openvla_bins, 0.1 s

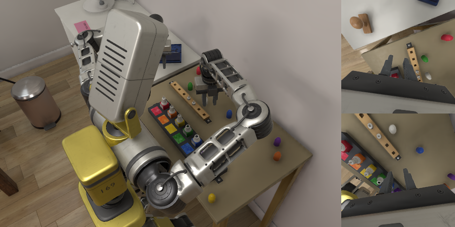R 150 -44 1113, 6 65 76, 99 -12 2, 29. L -48 -213 1276, 6 64 76, 100 -3 -6, 29. Base. Camera 962, -6 -65 -76

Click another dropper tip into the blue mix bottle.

118 120 147 128 127 126 68 128 128 128 128 128 128 67 128 128 128
